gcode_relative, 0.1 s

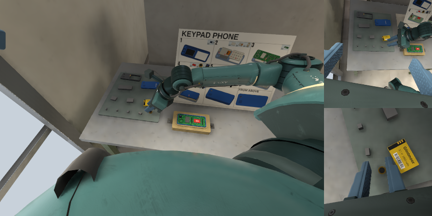R 438 -131 46, 36 43 -83, 77 -64 0, 25. L 350 115 419, 50 -54 -68, -71 -70 3, 110. Base. Head -25 52. Camera 97 -32 486, 56 -26 -79, -42 -91 0

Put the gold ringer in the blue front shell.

T1 G91 G1 X-0.4 Y-0.9 Z-3.1
